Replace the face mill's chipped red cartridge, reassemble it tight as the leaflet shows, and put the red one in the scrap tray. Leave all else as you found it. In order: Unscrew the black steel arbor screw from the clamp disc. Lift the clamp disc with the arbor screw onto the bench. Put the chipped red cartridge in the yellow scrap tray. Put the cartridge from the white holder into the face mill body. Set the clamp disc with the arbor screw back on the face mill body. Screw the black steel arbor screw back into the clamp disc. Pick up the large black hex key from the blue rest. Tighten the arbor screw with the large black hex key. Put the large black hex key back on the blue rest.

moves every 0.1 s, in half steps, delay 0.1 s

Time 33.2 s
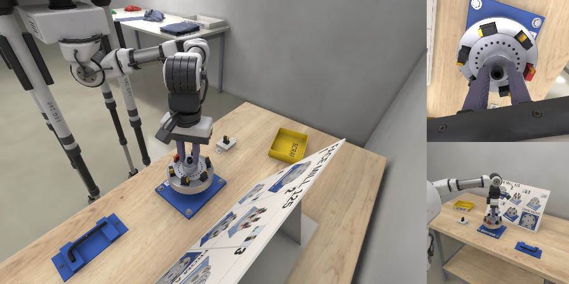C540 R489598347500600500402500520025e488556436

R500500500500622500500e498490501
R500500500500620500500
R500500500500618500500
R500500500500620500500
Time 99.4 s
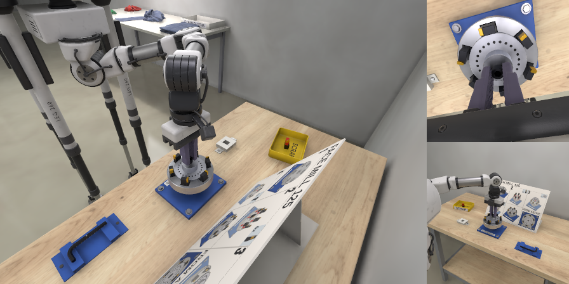C540 R489598347500600499433500426015e487552437

R498502501503630501500
R497502499501630502500
R497502499501630502500e500500500
R498502501500630500500
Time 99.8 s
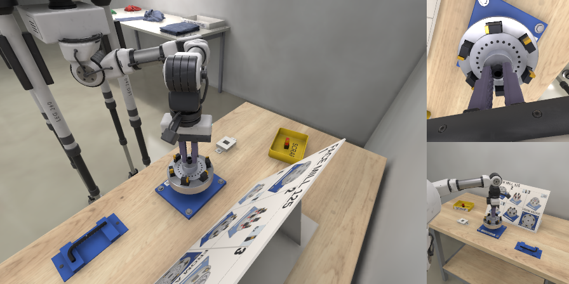C540 R490598347500600500400500507015e488556436

R498502501500632500500
R498502501501632502500
R497502499501630502500e497486499
R497502499500630500500
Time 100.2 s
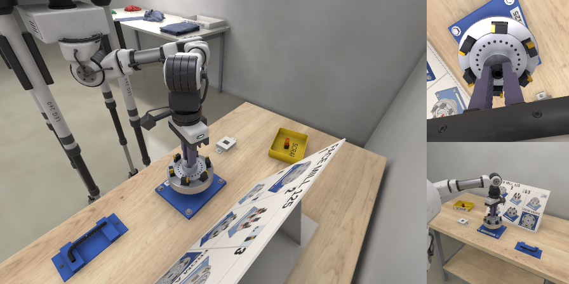C540 R490598347500600499443501582015e488558436

R498502501502630499500
R498502501502630499500
R498502501500630500500e498492501
R497502499501630502500
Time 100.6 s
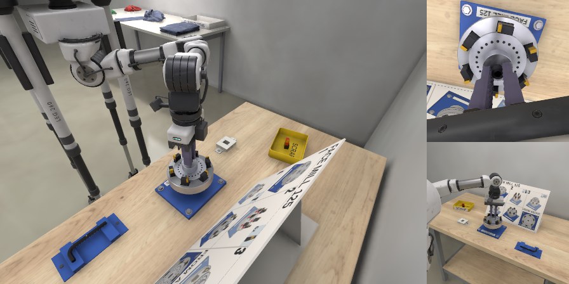C540 R490598347500600500539500592015e488557436

R498502501503622501500
R498502501501582502500
hold
R497502499500506500500
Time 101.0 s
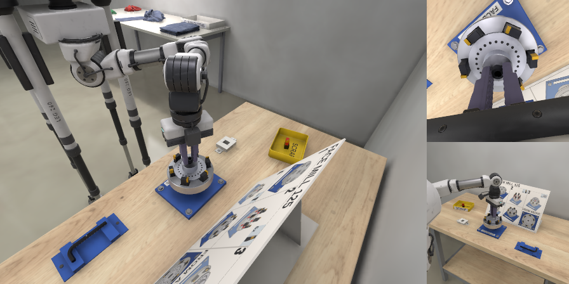C540 R490598347500600500593500537015e488557436

hold
hold
R497502499500500500510
hold
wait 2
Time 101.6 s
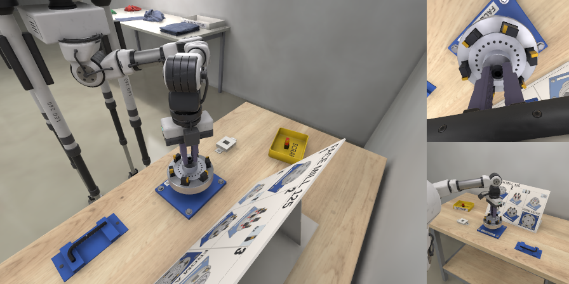C540 R490598347500600500594500534015e488557436

hold
hold
R501500502500474500500
R501500502500430500500
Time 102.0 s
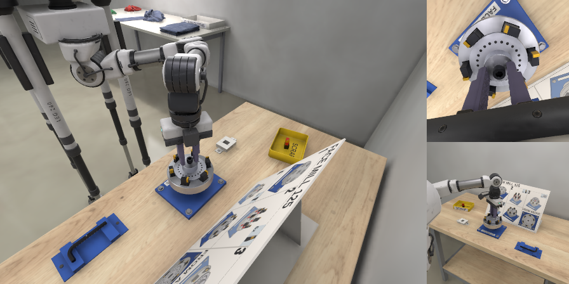C540 R489598347500600500594500535025e488557436

R500498500500394500500
R500498500500382500500
R500500500500380500500
R500500500500380500500
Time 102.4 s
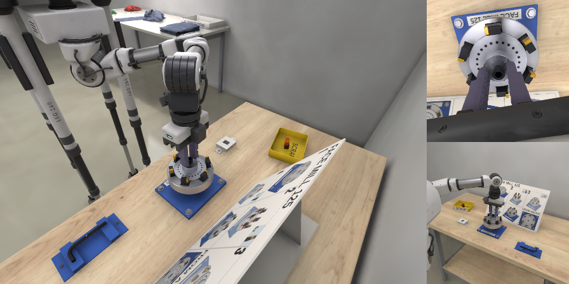C540 R489598347500600500549500587025e488554437

R500500500500380500500
R500500500498380501500e492470507
R501500502498378501500
R501498502500378500500
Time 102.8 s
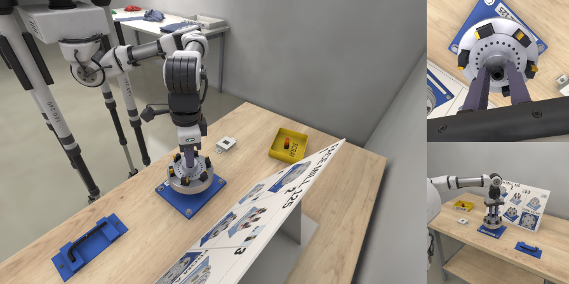C540 R489598347500600500478500598025e486550437

R500498500500380500500
R500500500500380500500
R500500500500380500500e494482501
R500500500500380500500e500500500
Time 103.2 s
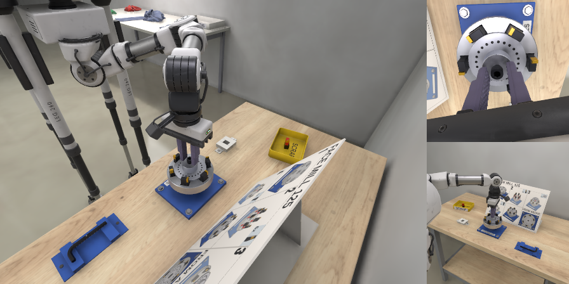C540 R489598347500600500408500540025e485544438

R502500499500380500500
R500500500500380500500e501502502
R500500500499380498500e500500500
R500500500499380498500
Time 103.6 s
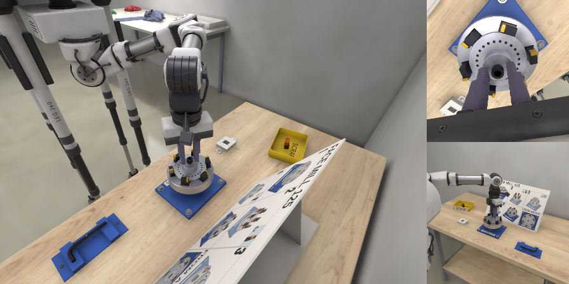C540 R489598347500600500409500460025e484542437

R501500502500380500500e501504502
R500498500498380501500
R500502500498380501500e502504499
R500500500500380500500e500500500
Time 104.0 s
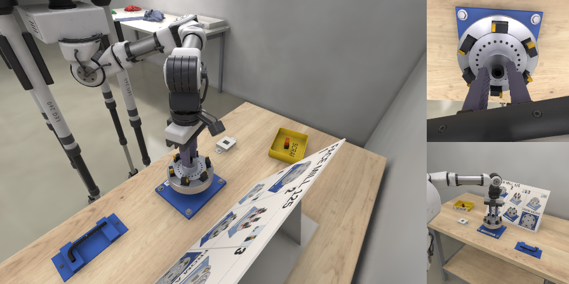C540 R489598347500600500468500405025e484543438

R500500500500380500500
R500500500500378500500e502504499
R500500500500378500500e502506499
R500500500500380500500
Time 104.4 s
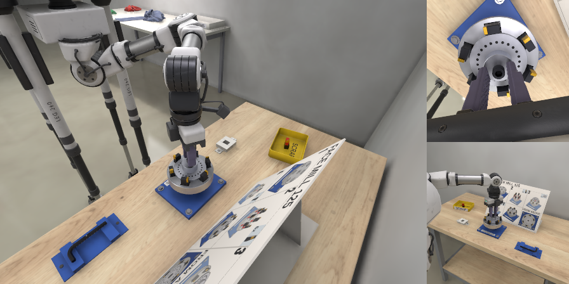C540 R489598347500600500539500408025e484542438

R500500500500406500500
R500498500500448500500
hold
hold
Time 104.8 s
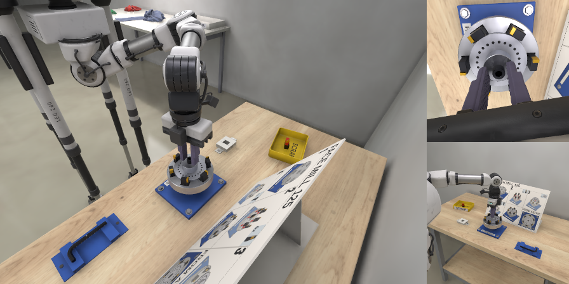C540 R489598347500600500587500450025e483540438

hold
R500500500500502500475
hold
R500500500500500500500
hold
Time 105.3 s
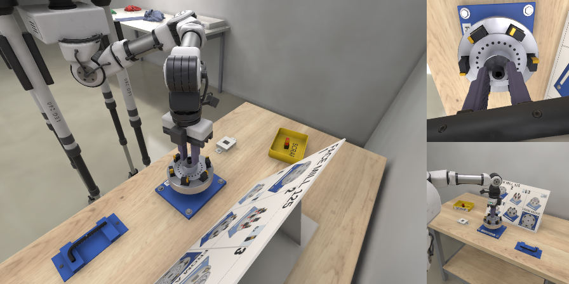C540 R489598347500600500586500450025e483540438

hold
hold
R498500501500508500500
R498500501500550500500
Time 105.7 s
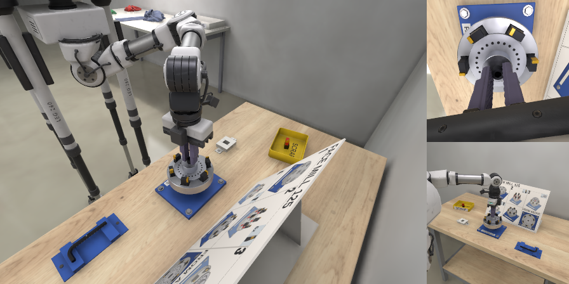C540 R489598347500600500587500450015e483540438

R498500501500596500500
R497500499500624500500e513538499
R497500499500632500500
R497500499500632500500
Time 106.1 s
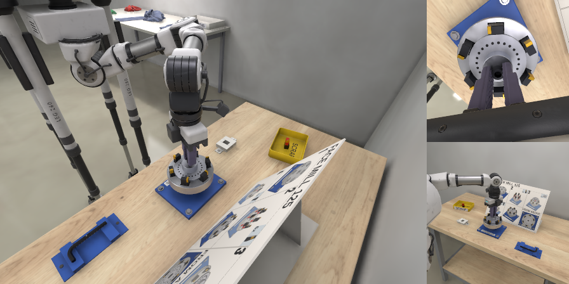C540 R490598347500600500539500408015e485544438

R496500500500632500500
R497500502500632500500
R497500502503632501500
R497502502503632501500
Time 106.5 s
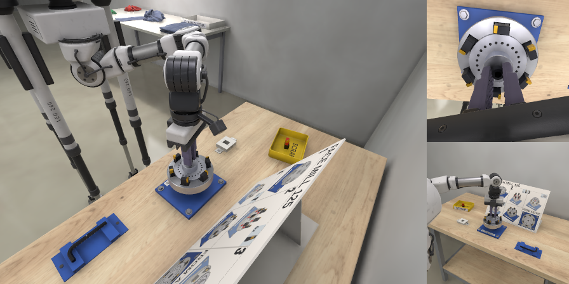C540 R490598347500600499452499412015e487550438

R497502502501632502500e508532493
R497502502501632502500
R497502502501632502500
R497502502500632500500e500502500
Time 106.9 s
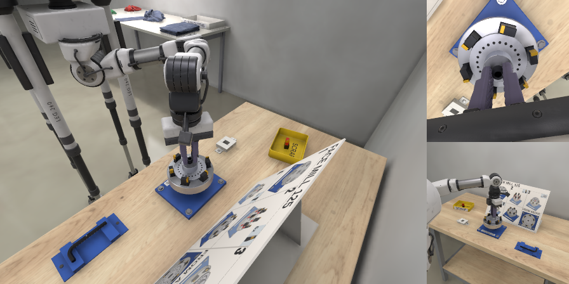C540 R490598347500600499404500472015e488556437

R497502502502632499500e498492501
R497502502502632499500
R497502502503632501500
R498502501503632501500e500500500
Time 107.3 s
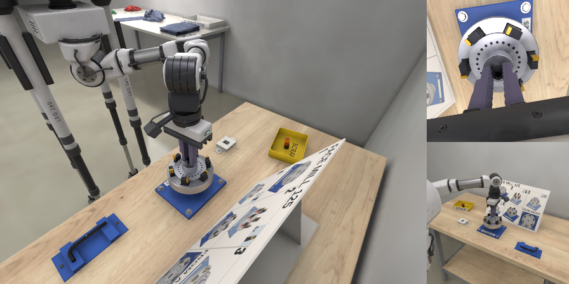C540 R489598347500600499425501566015e488556437

R498502501501632502500e498490501
R498502501500632500500
R498502501502630499500
R498502501502630499500e500500500
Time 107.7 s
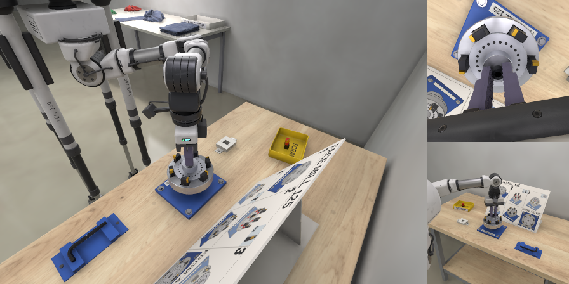C540 R489598347500600499506501600015e488556437

R498502501501632502500e498492501
R498502501501632502500
R498502501500622500500
R497502499500580500500
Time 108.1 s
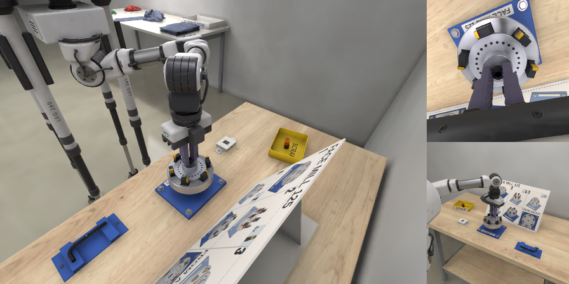C540 R489599347500600500582500558015e488556437

R497502499500534500500
hold
hold
R497502499500500500510
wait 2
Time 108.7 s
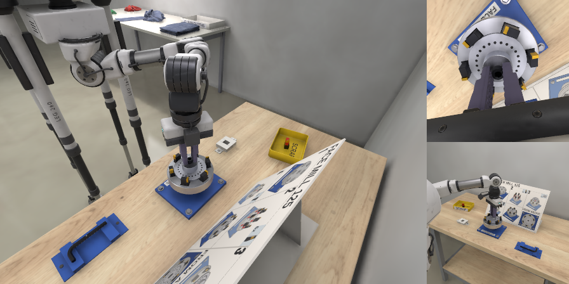C540 R490599347500600499593500536015e488558437

hold
hold
hold
R500498500500492500500
R500498500500450500500
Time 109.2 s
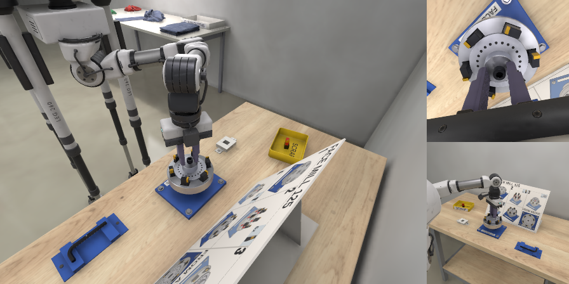C540 R489599347500600499593500536025e488558436

R502500499500404500500
R503500501500376500500
R501500502500370500500
R500500500500370500500
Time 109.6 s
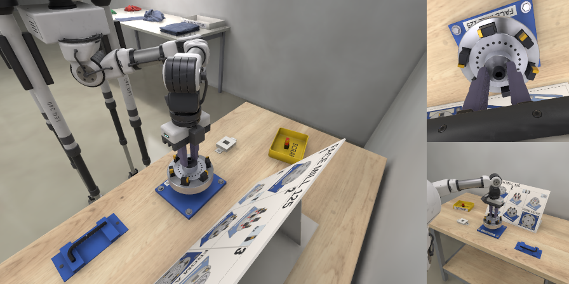C540 R489599347500600500562500579025e488555437

R500500500500370500500
R500500500500370500500
R500498500498370501500
R500498500498370501500
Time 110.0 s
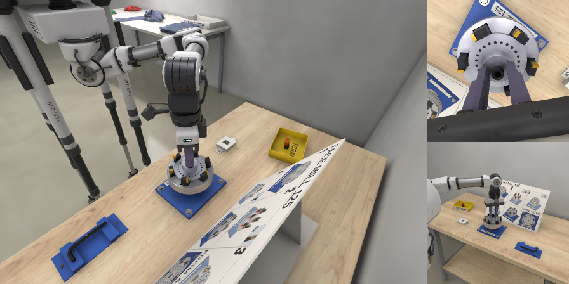C540 R489599347500600500488500599025e487550437

R501500502498370501500
R501500502500370500500e488462500
R500500500500370500500e491472501
R501498497500370500500e497492499
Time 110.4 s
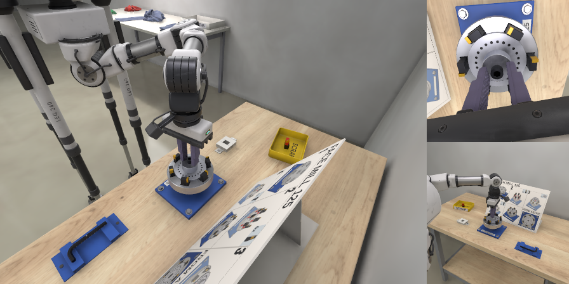C540 R489599348500600500409500542025e485545438

R500500500500370500500
R500500500500370500500e501502502
R500500500500370500500e501502502
R500502500498370501500
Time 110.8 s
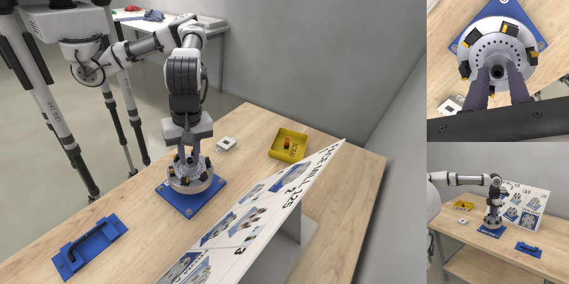C540 R489599347500600500406500466025e484542437

R501500502500370500500e499500503
R500498500499370498500
R500500500500370500500e502506499
R500500500500370500500e502504499
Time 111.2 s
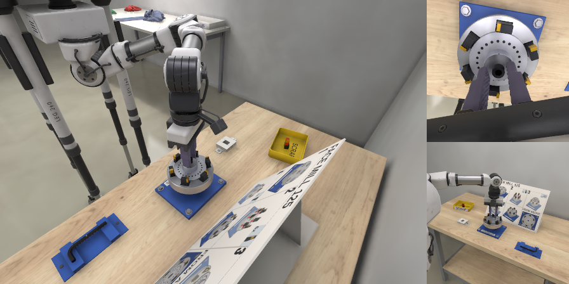C540 R489599347500600500479500402025e484542438

R500500500500370500500e502506499
R500500500500370500500e502504499
R500500500500378500500
R500500500500420500500
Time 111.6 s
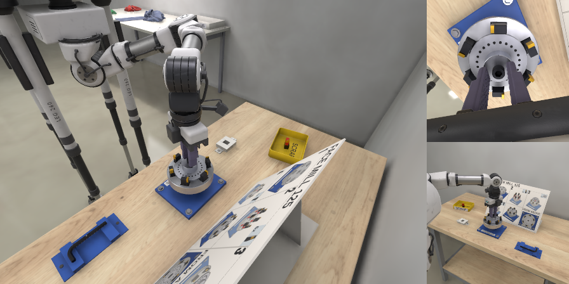C540 R489599347500600500563500422025e484543438

R500500500500466500500
hold
hold
hold
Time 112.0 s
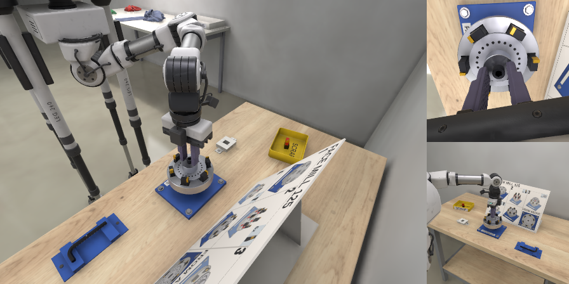C540 R489599347500600500586500450025e484541438

R500500500500500500475
hold
hold
hold
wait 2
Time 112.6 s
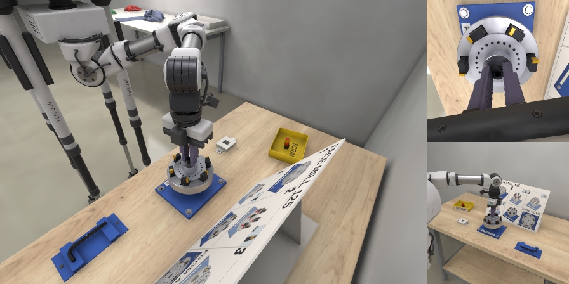C540 R489599347500600500586500450015e484541438

R498500501500528500500
R498500501500574500500e509526499
R498500501500614500500
R498500501500628500500
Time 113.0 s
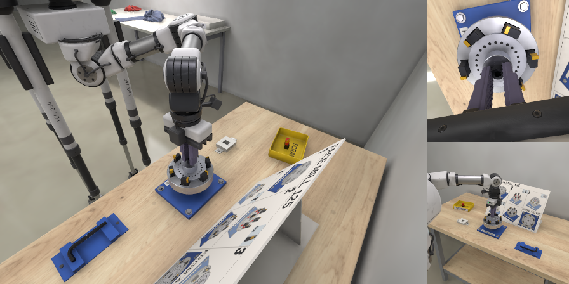C540 R489599347500600500580500440015e485543438

R498500501502632499500
R498500501502632499500
R498500501500632500500
R498500501501632502500e509534495
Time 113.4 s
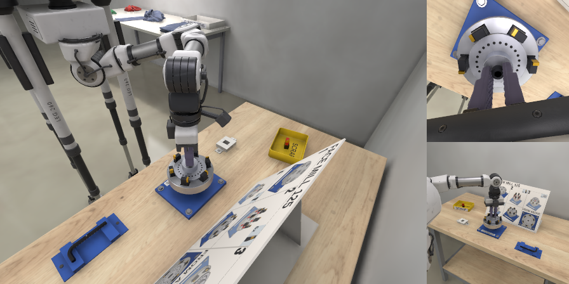C540 R490599347501600500495500400015e486549437

R498500501501632502500
R498500501501632502500
R498500501500632500500
R498502501500632500500
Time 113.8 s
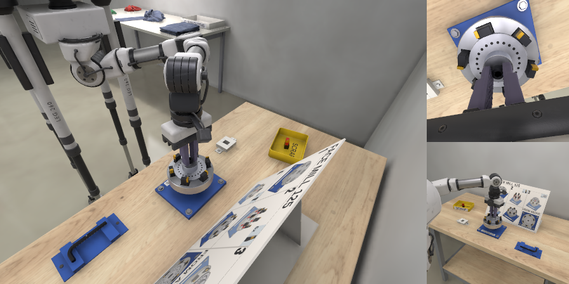C540 R490599347500600500418500442015e488555437

R498500501502632499500e500500500
R498502501502630499500e499492498
R498502501500630500500
R498502501500632500500
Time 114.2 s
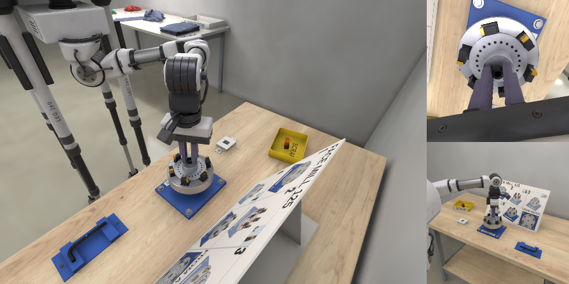C540 R490599347500600500404500528015e488556437

R498502501502632499500e499496498
R498502501502632499500e497488499
R498502501500630500500
R498502501501630502500
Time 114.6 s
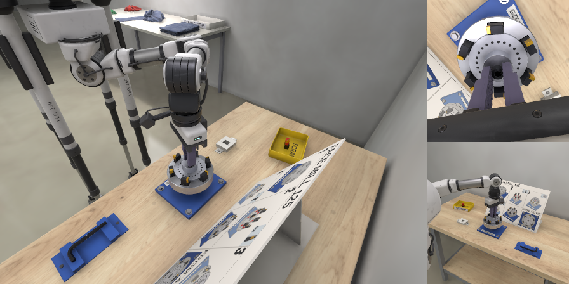C540 R490599347500600500462501593015e488556437

R498500501503630501500e500496496
R498500501502632499500e498490501
R498502501500632500500
R498502501500630500500
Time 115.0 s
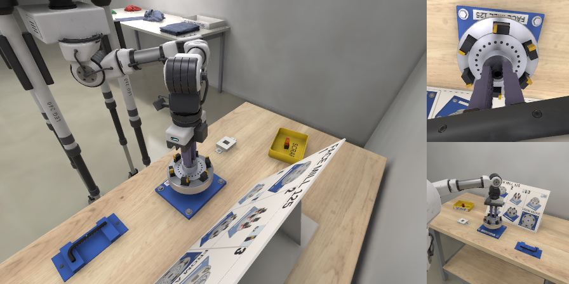C540 R490599347500600500539500592015e488556437

R497502499501604502500
R497500499501556502500
hold
R498500501500502500500
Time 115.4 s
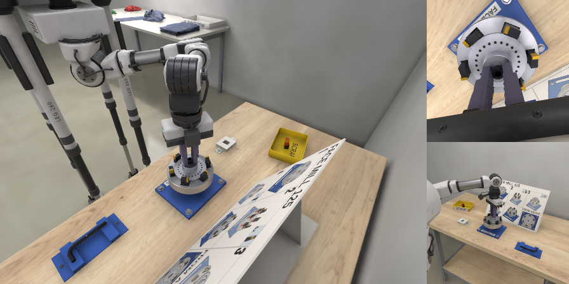C540 R490599347500600500593500536015e488559436

hold
R498500501500500500510
hold
hold
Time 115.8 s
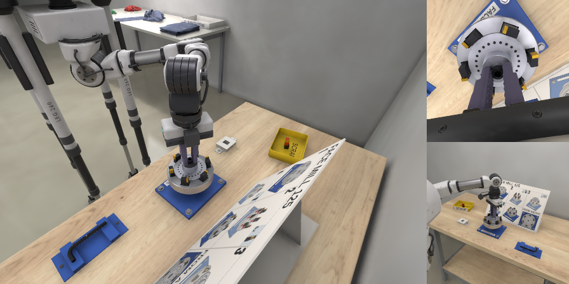C540 R490599347500600500594500535015e488559436

hold
hold
hold
R499500498500490500500
R499500498500452500500
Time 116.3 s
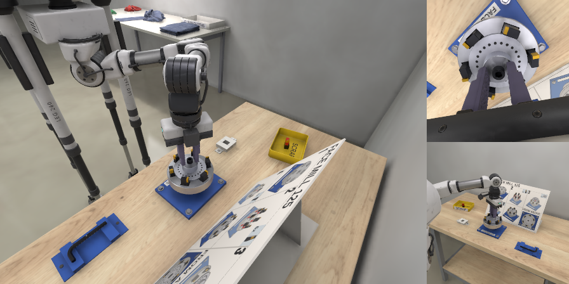C540 R489599347500600500594500535025e488559436

R500500500500412500500
R501500502500386500500
R501500502500380500500
R500500500500380500500
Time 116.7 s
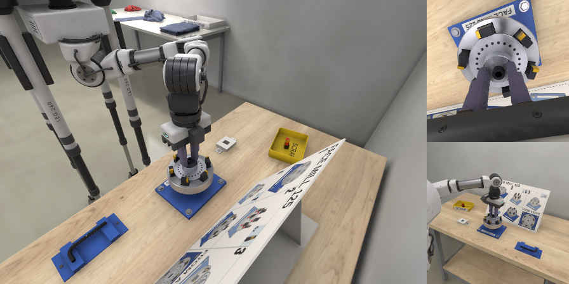C540 R489599347500600500565500576025e488556437

R500500500500380500500
R500500500500380500500
R502500499500380500500
R500498500498380501500
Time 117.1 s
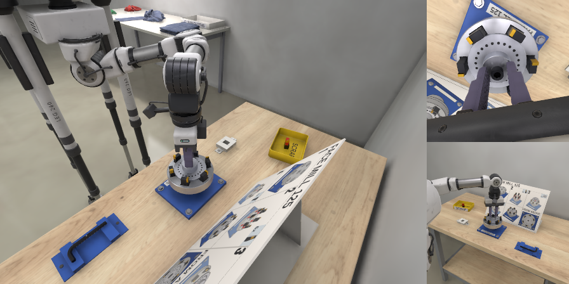C540 R489599347500600500488500599025e487552437

R500500500498380501500
R500500500500380500500
R500500500500380500500
R500498500500380500500e488462503
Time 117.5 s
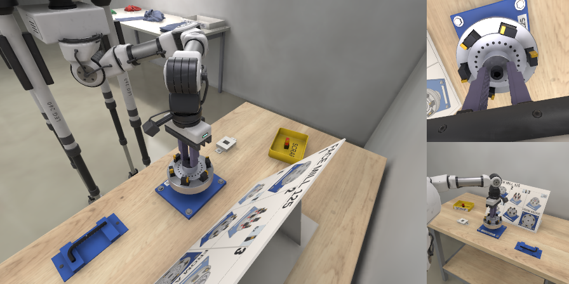C540 R489599347500600500419500558025e486547437

R501500502500380500500e494480501
R501500502500380500500e498496501
R500500500500380500500
R500498500500380500500e498496501
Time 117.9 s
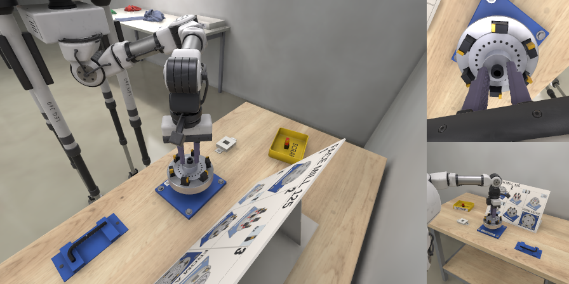C540 R489599347500600500402500479025e485543438

R500498500499380498500e501502502
R500502500499380498500
R502502499500380500500e502504499
R500498500500380500500e502502499
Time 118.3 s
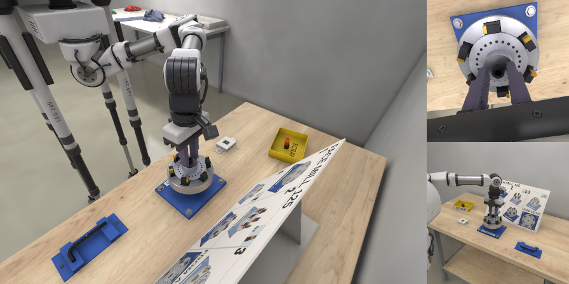C540 R489599347500600500449500414025e484542438

R500500500500378500500e500500500
R500500500500378500500e500502500
R500500500500380500500
R500500500500380500500
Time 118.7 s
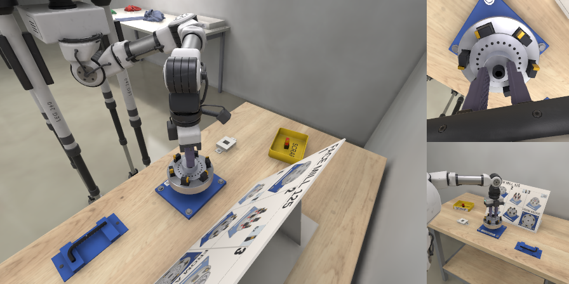C540 R489599347500600500530500405025e484543438

R500498500500388500500
R500500500500426500500
hold
R500500500500494500500
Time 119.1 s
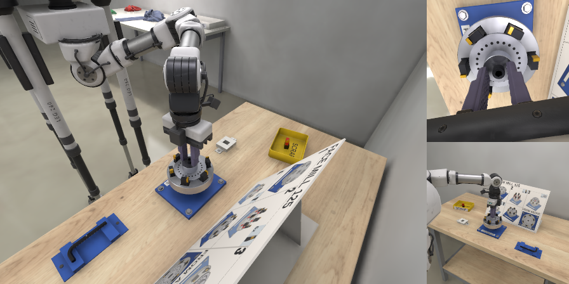C540 R489599347500600500583500445025e482538437

hold
hold
hold
R500502500500502500475
hold
